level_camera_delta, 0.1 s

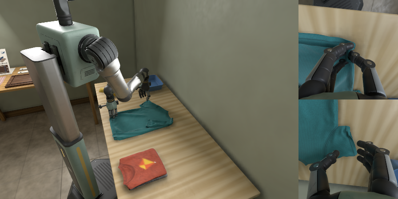R -32 825 1222, 1 100 -1, -57 1 82, 46, tips 0 -32 145, 23 30 147, 0 31 147, -23 31 147. L -281 877 1039, 2 100 0, -35 1 94, 1, tips 0 6 145, 23 4 144, 0 -13 147, -23 3 144. Base. Camera 897, 0 57 82, 100 0 0

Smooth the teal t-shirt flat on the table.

R502505509500499501501t500500500i500501500m500500500r500500500 L499502501500500500499t500486493i500500500m500511497r500502499 B500500500
